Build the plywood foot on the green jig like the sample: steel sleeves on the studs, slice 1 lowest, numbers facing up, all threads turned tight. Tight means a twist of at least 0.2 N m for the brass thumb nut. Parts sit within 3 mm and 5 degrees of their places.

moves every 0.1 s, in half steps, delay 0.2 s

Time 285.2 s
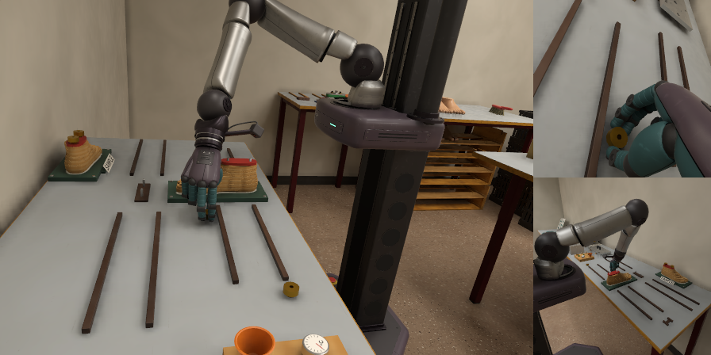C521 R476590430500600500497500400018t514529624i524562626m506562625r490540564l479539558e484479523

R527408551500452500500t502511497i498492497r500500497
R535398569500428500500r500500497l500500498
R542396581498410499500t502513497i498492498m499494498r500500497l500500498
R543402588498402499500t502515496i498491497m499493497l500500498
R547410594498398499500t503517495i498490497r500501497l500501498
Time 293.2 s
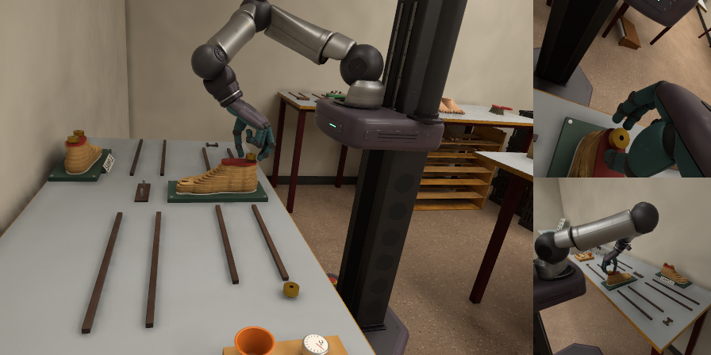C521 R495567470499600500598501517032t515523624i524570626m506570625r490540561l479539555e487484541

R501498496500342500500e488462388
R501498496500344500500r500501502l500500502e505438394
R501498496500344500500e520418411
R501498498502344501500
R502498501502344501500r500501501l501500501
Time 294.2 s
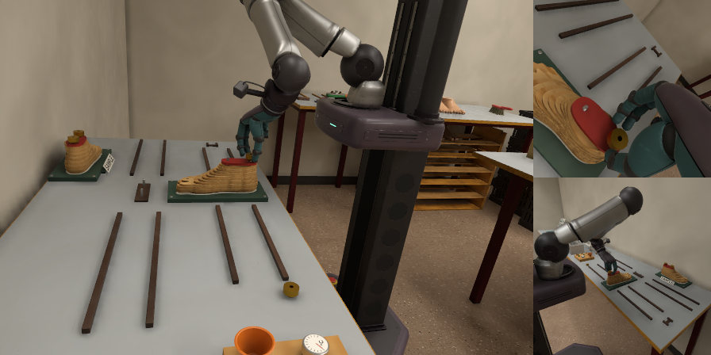C521 R495567469500600500431501572031t515523624i524570625m507570625r490540566l479539559e489467520

R504498501499344502500e565464637
R504496501499344502500
R504496501499344502500e604468658
R504496501499350502500
R503498503497356501500
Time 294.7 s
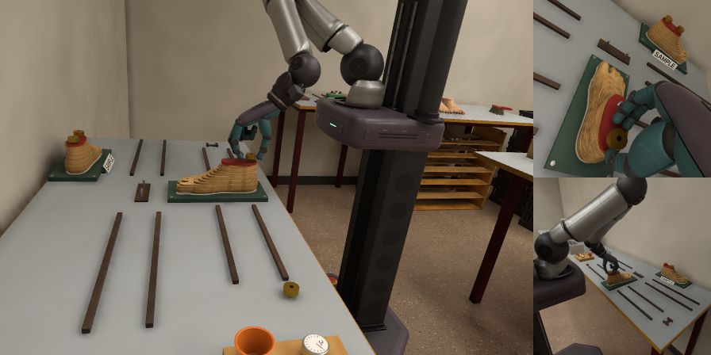C521 R495567469501600501403501474031t515523624i524570625m507570625r490540566l479539559e502459545

R503498503497362501500
R499496502496366500500
R497494501496366500500
R497494501496360500500
R499494504498354499500
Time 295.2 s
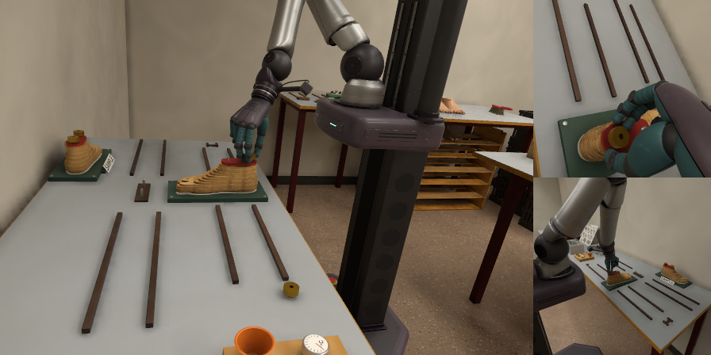C521 R495567468500600501467501406031t515523624i524570625m507570625r490540566l479539559e518445546

R500496506501350498500
R499498508501348498500t500505500i500496500m500495500
R499500508503346499500e428540431
R497500507503364499500t500505500m500495500e437540435
R497498503503406499500t500499500i500496500m500495500
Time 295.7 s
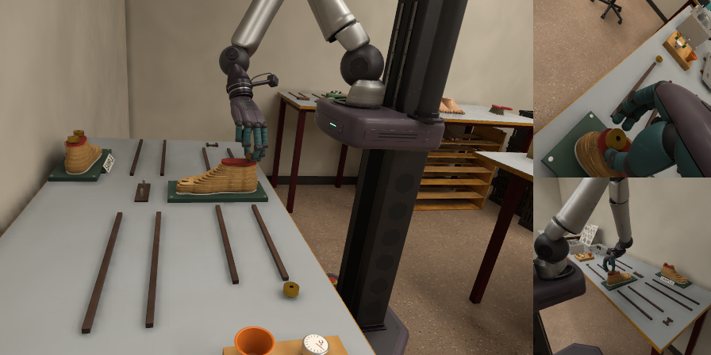C521 R496566469499600499564500423025t515526625i524567625m507566625r490540566l479539559e509446530

Rt500499500m500495500
Ri500496501m500499500
Ri499496500m500500499
Ri499495500
Rt500507498i499497498m500494498
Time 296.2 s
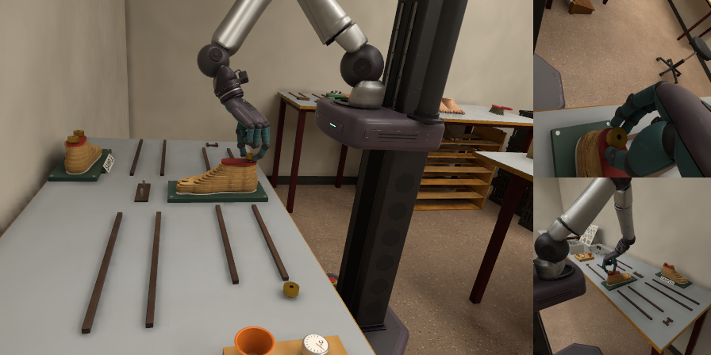C521 R495566469500600500590500455022t515526625i524563626m507564626r490540566l479539559e504449524

Rt501515496i499493497m499491497r500500497l500500498
Rt502521494i498490496m499488496l500500497
R499500502500502500500r500500497
R500498500500522500500i498490497r500500497l501501497
R500498500500550500500m500488495r500500497
R500498500500588500500t501517494l501501498
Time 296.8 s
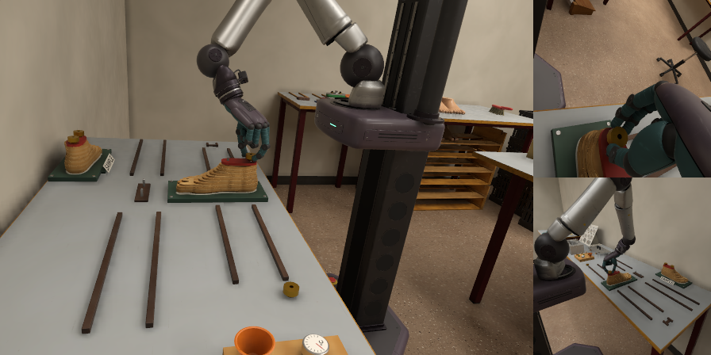C521 R495566469500600500589500453017t516530624i524562625m506563626r490540562l479539556e504449524

R500500500499618502500r500500497l500500498
R499498502500638500500
R499498502499646502500t501518494m499490496r500501497l500500498
R497498501500646500500
R497500501500640500500
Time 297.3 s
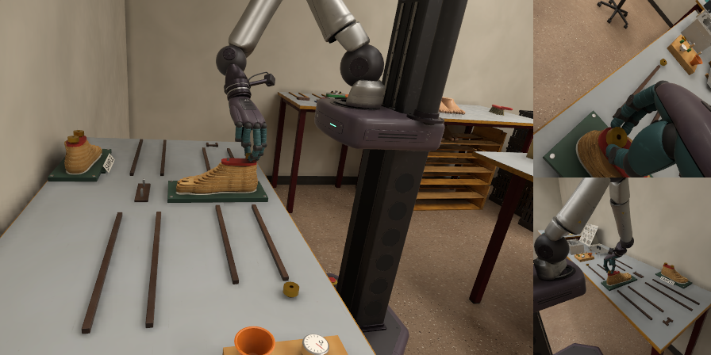C521 R495566468500600500532500405018t516529624i524561625m507561625r490540559l479540553e514443534

R500502504502636501500t500520494i499492497r499501498l500501499
R502500507502636501500e489562601
R500498506502638501500e463558552
R499498504499642502500
R497498501499648504500
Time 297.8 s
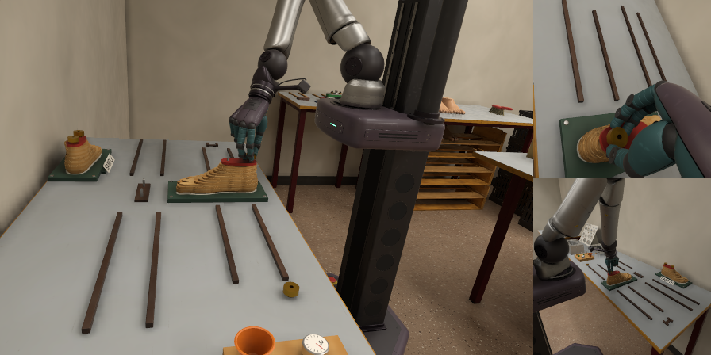C521 R495567469501600501440502420017t515530624i524562625m506562625r490542556l478541551e517448550

R499498502499650504500
R499498502501652503500e401538358
R499498502501650503500
R499498502504652501500
R501498503504652501500e442546383
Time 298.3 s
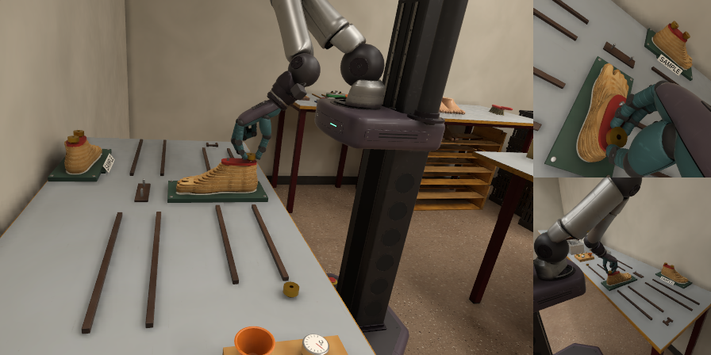C521 R495567469501600499401501510017t516529624i524561625m506561625r490542556l478541551e499456532

R502498501504652501500
R502500501504650501500
R502500501502650501500e470544461
R502500501502652501500
R502500501501652498500
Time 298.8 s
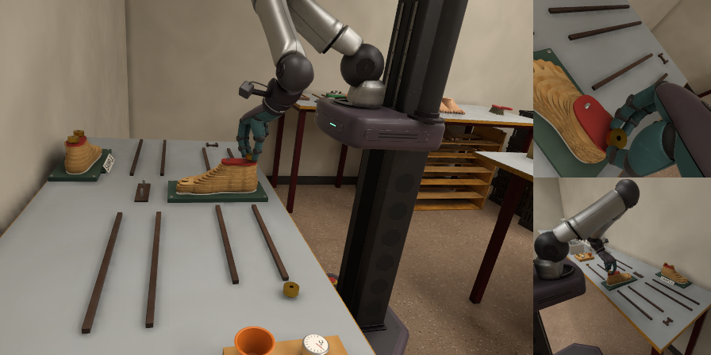C521 R495567469500600499458500591017t515528624i524560625m506561625r490542556l478541551e490464514

R502498501501652498500
R500500500500652500500e487530544
R500500500500652500500e491532567
R500500500500654500500
R500500500500654500500
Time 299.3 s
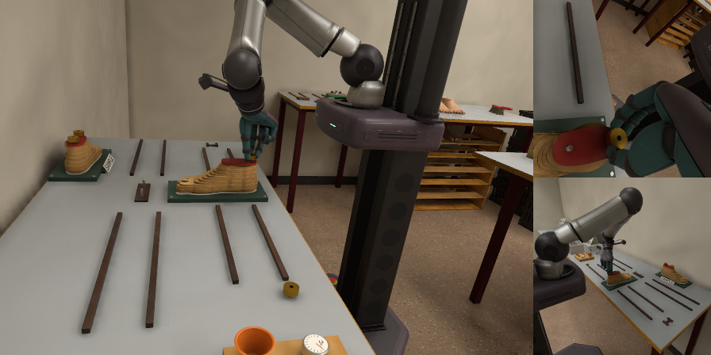C521 R495567469500600500557500582017t514528624i524560625m506561625r490542556l478541551e487470520

R498500499500654500500e523502601
R498500499500652500500e528526633
R498500499497652501500e537548654
R498500499497654501500e552556664
R497500501497654501500t504520493i498494498m500490495r500501500e570544656
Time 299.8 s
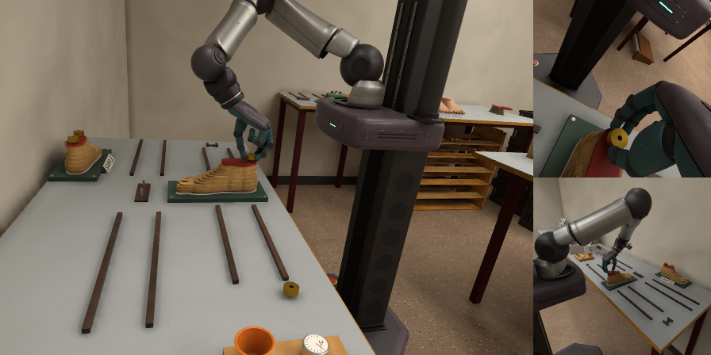C521 R495567469500600501600500491017t513529624i524560625m506562625r490542556l478541551e491474541

R496500499497654501500e585506630
R496498499497636501500
R498498499497594501500t505519494i499492498m499488495
hold
R497498501497520501500
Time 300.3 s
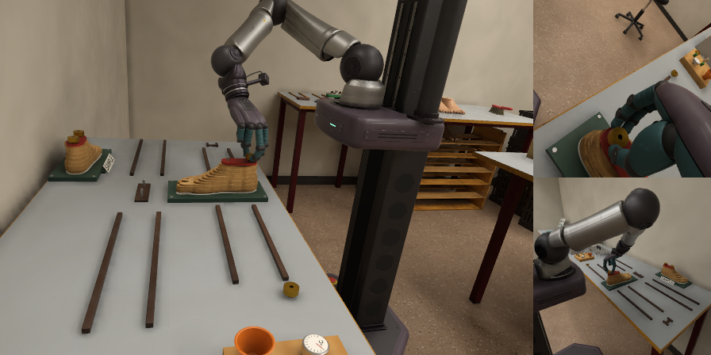C521 R495567469500600501551501414017t513530623i524562625m506563625r490542556l478541551e505475564

hold
hold
R498498499499492502500t504515496m500489496
R496498499499478502500t502506498i499497499m500495498
R496498499499438502500t500499500i500501500m500501500
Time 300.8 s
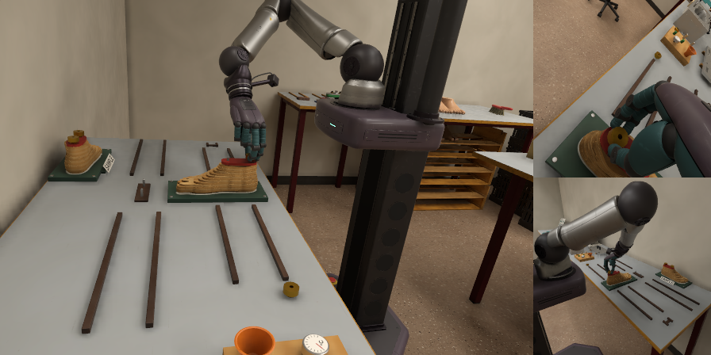C521 R495567469501600500543500410017t514530624i524562625m505563626r490543556l478541551e507474565

R498500499499396502500t499497500i500503500m500503500
R498500499499366502500t499496500i500504500m500505500
R500500500499352502500t499494500i500507499m500506499r500499502l500499502
R500500500500346500500t500496501m501505500r500498506l500498505
R503500499500344500500i500503500m501502500
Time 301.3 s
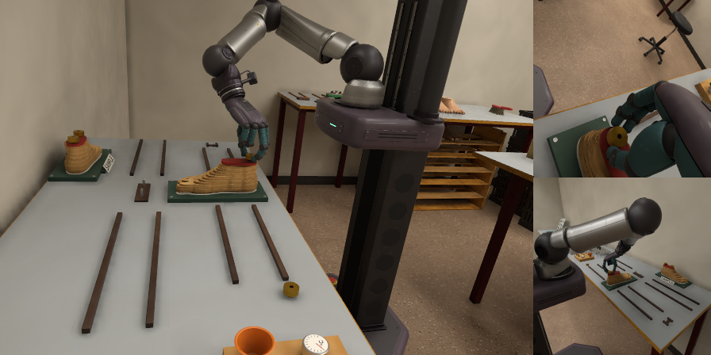C521 R495567469500600500589500455027t514525624i524567625m505568625r490542557l478541552e495484556

R501500498502344501500t501500500e439520375
R501498498502344501500r500500502l501500502
R500498500502344501500r500500502e471482381
R500498500502344501500r500500502l501500502e493438381
R502498501502344501500r500500502e511414388
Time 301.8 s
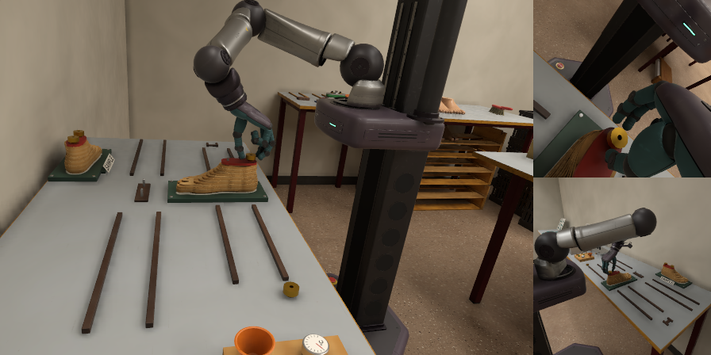C521 R495567469500600499582500557031t515524624i524570625m506570625r490541563l479539557e483487533

R502498501502344501500r500500502l500500502e522410405
R501498503502344501500
R499498502502344501500
R499498502502344501500r500500501
R502498501500344500500e523460524
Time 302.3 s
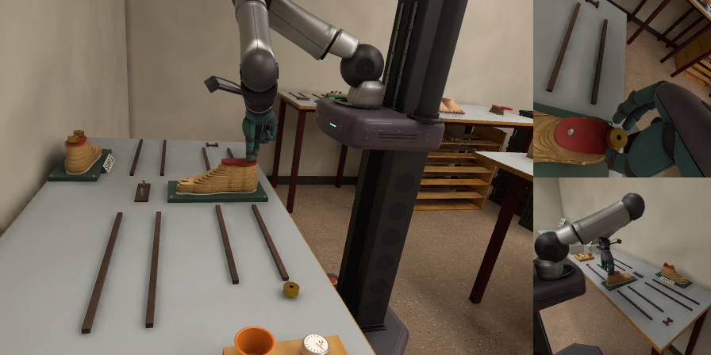C521 R495567469500600500488500599031t515524624i524570625m506570625r490541566l478539559e486472517

R501498503500344500500
R502498501500346500500e537462581
R502498501499346502500
R504498501499344502500e567464638
R504498501499344502500
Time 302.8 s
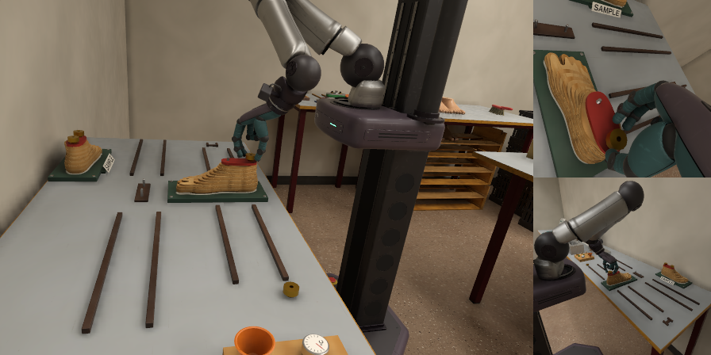C521 R494567469501600500407501537031t515524624i524570625m506570625r490540566l478539560e493464527

R504498501499344502500e604468658
R503496503499350502500
R503496503499356502500
R501496503497362501500
R499496502496368500500
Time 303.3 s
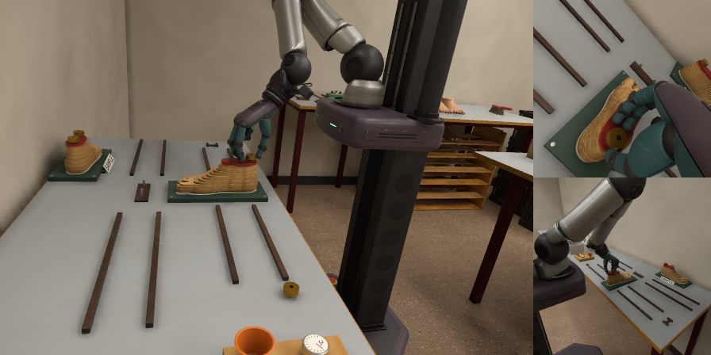C521 R495567469501600502422501438031t515524624i524570625m506570625r490540566l478539560e511455552

R497496501496368500500
R497494501496360499500
R499494504498354499500
R500496506501348498500
R500498506501346498500t500504500i500495500m500495500e433528429
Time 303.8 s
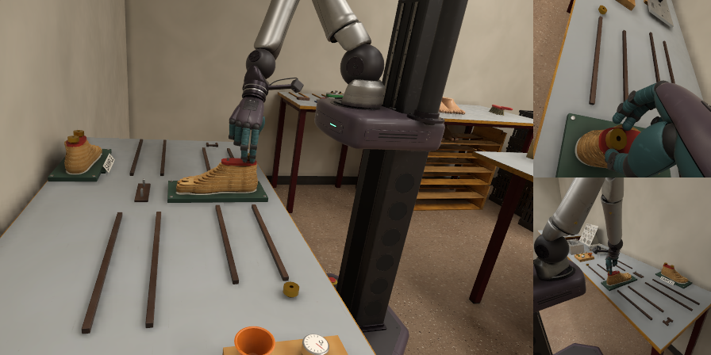C521 R495567468499600500506500400031t515524624i524570625m506570625r490540566l478539560e517443538

R500500506503346499500
R498500506503364499500i500495500m500495500
R497498503503408499500t500498500i500495500m500495500
R497498501503452499500t500498500i500495500m500495500
Ri500494500m500497500
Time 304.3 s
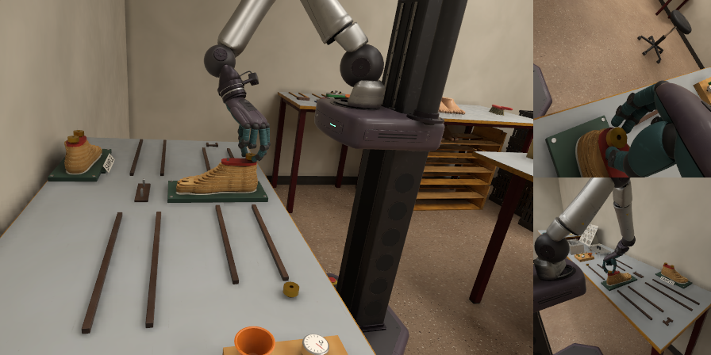C521 R495567469499600499586500448023t515526624i524564626m506564626r490540566l478539560e505448526

Rt500503500i499498499m500498499
Rt501511498i499496498m500496497r500500498l501500498
Rt502517496i498493497m500492496r500500497l501500497
R497498501500502500500t502518495i498490497m500491496
R499498502500522500500t501517495i498489497m500490496r500500497l501500497
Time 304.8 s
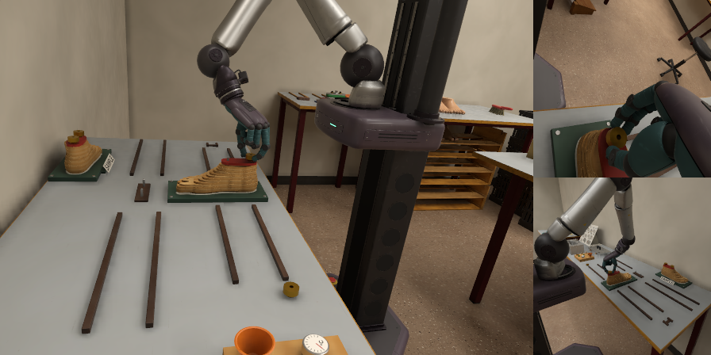C521 R495567469500600500590500456018t515529624i524563625m506562625r490540565l479539558e504449524

R499498502500550500500m499489496r500500497
R499498502500588500500l500500498
R499498502500618500500r500500497l500500498
R497498501500640500500m500490496l500500498
R497498501499648502500
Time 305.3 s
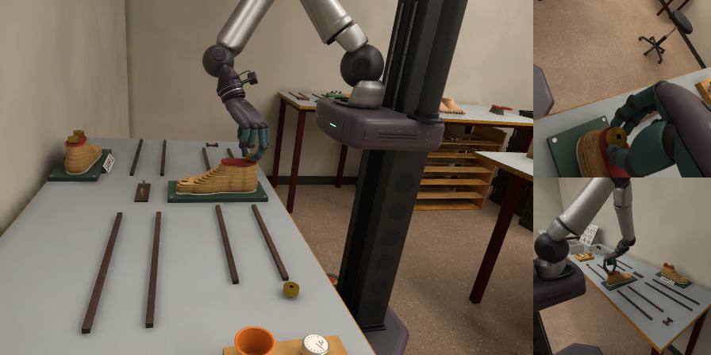C521 R495567469500600500567500425017t515529624i524562626m506561625r490540561l479539555e508446529

R497498501499648502500m500491496r500501497l500501498
R499500504499644502500
R500500506500640500500
R501500509503638499500t500519494m500494497r500501499l500501499e489558594
R502498507500640500500e462554543
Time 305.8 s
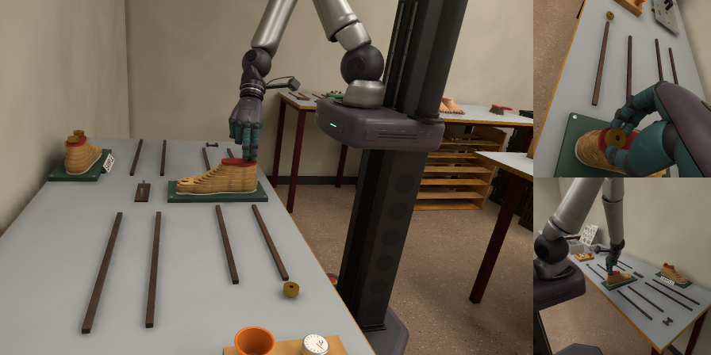C521 R495567468500600500473500404017t516528624i524560625m506560625r490541557l479540552e518444544

R500498504499644502500
R499498502499648504500t502517495m499491496r499501499l500501500
R499498502501650503500e398540383
R499498502501652503500
R501498503503652503500
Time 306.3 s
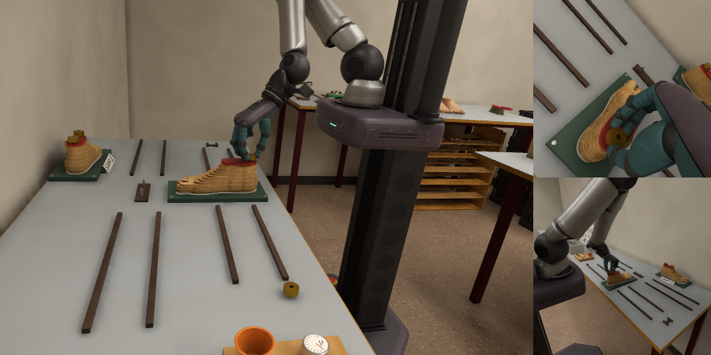C521 R495567469502600499405501470017t515529624i524561625m506561624r490542556l478542551e506453542

R503498503504652501500e432542366
R503498503504652501500t502519494m500493498r500501500
R504498501504652500500e456548414
R504498501504652500500
R502500501503650499500
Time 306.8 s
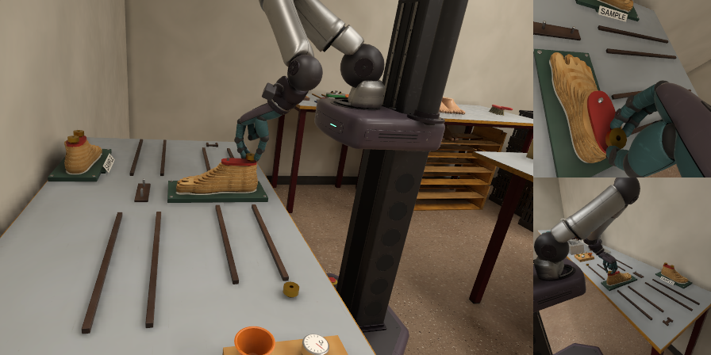C521 R495567469500600499427501568017t515528624i524560625m506560625r490543556l478542551e493461518

R503500499502650501500e475538482
R503500499500652500500
R501500498500652500500
R500500500500652500500e487530549
R500500500500652500500e491530567
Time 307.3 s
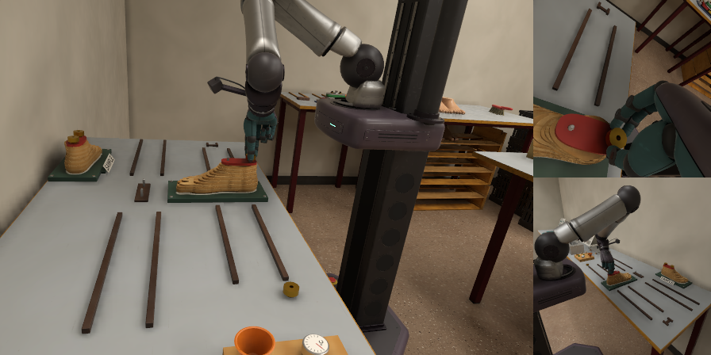C521 R495567469500600500522500598017t515528624i524560625m506560625r490543556l478542551e488468515

R500500500498652499500
R498500499498652499500
R498500499498652499500e524504604
R498500499500652500500e529528634
R497500501500652500500e538550656
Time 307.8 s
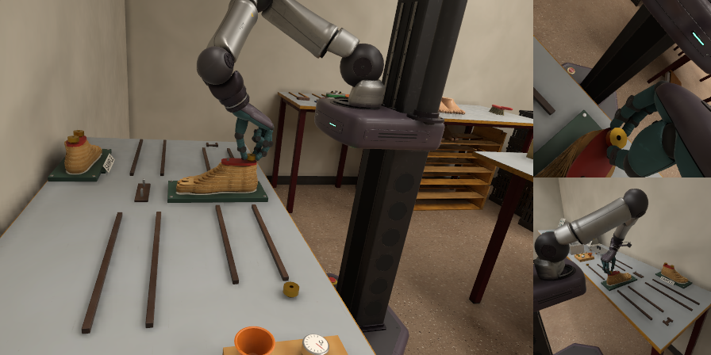C521 R495567469500600500595500530017t514528624i524561625m506561625r490543556l478542551e489471530

R497500501498652499500e553554662
R497500501497652501500e571540654
R497500501497654501500e587502628
R497498501497632501500e582482592
R497498501497588501500
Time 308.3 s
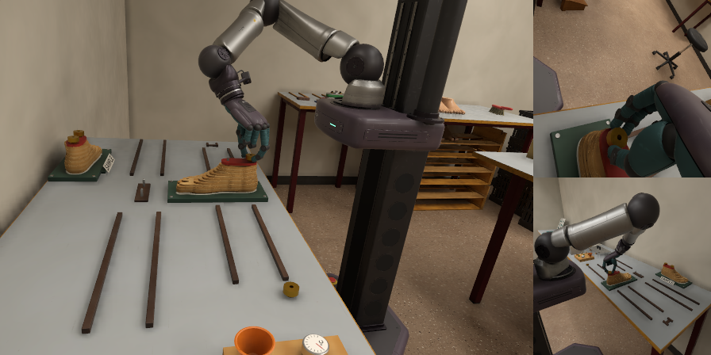C521 R495567469501600501574500433017t514529624i524561625m506562626r490543556l478542551e499478559

hold
hold
hold
hold
R499500502501492503500t503514496i498492497m500492497
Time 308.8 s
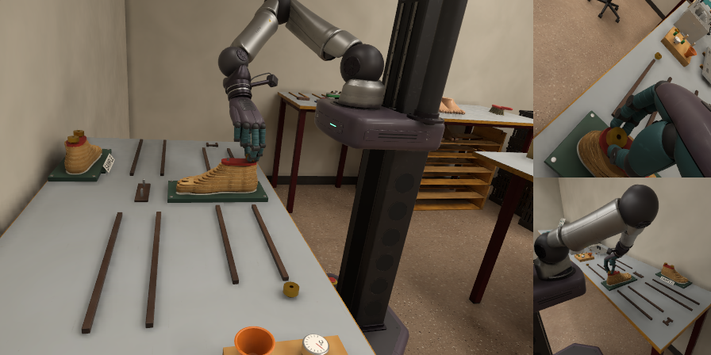C521 R495567469501600500543499410017t514529624i524562626m506562626r490543556l478542551e506475566

R499500502501478503500t501505499i499497499m500497499
R499500502501438503500t500499500i500501500m500501500
R499500502499396502500t499497500i500502500m500503500
R500500500499364502500t499495500i500504500m500505500
R500500500500350500500t500493500i500507499m500508499r500500503l500500502
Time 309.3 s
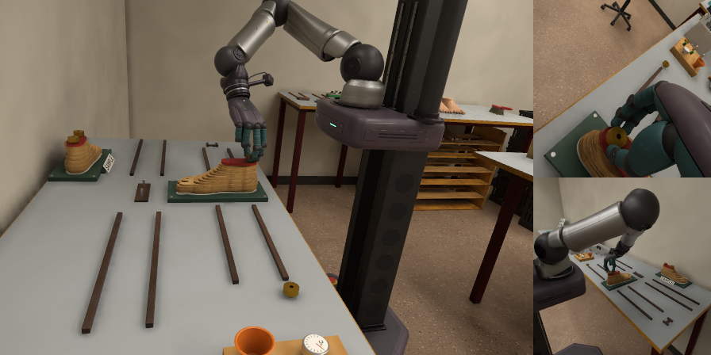C521 R495567469500600500565500424021t515528624i524564626m506564626r490543556l478542551e502480563

R502500501500346500500t500497500i500506499m501507499r500498506l501498505e416544384
R503498499500344500500i500504500m501503500r500499504l500498503
R503498499500344500500i500501500r500498505l501498505
R503498499502344501500t501501501i500499500r500498504e454510381
R502498501502344501500m500499500l501499504e471478381
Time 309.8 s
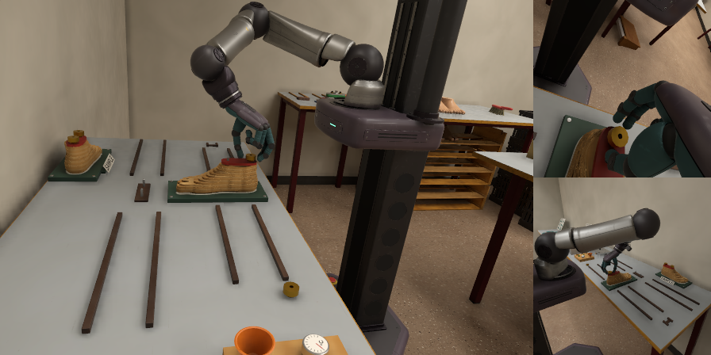C521 R495567469500600499598500518033t514523624i524571625m507571626r490541561l478540556e486488542

R502498501502344501500r500500502e491438379
R502498501502344501500r500500502e513402385
R502498501502344501500e522406405
R501498503502344501500
R500498504502344501500
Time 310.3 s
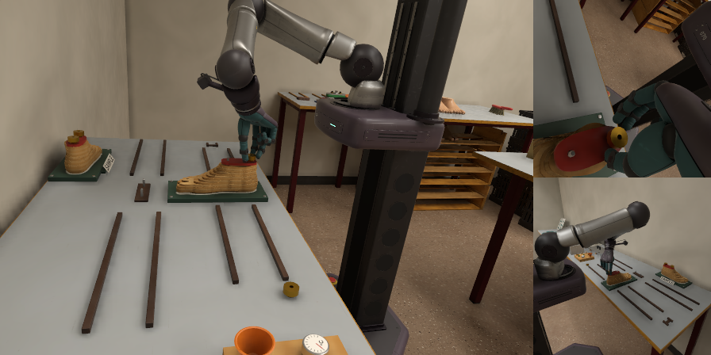C521 R495567469500600499531501595031t515524625i524570625m507570626r490540566l479539559e484477520

R501498503502344501500
R502498501500344500500e523460524
R502498501500346500500
R501498503500346500500e535462582
R501498503499346502500
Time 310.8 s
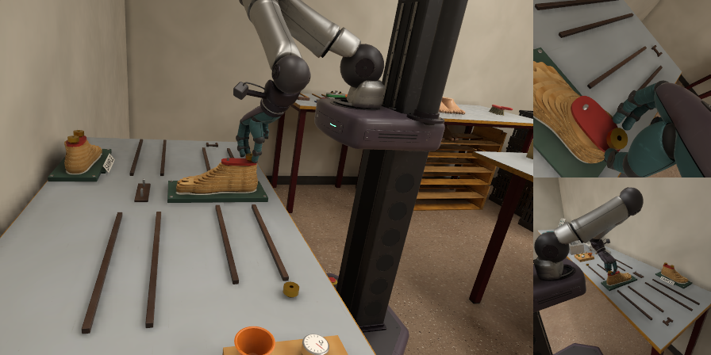C521 R495567469501600499431501572031t515524625i524570625m507570626r490540566l479539560e489468520

R503498503499344502500e566464639
R504496501499344502500
R504496501499344502500e605466659
R504496501499350502500
R503498503497356501500
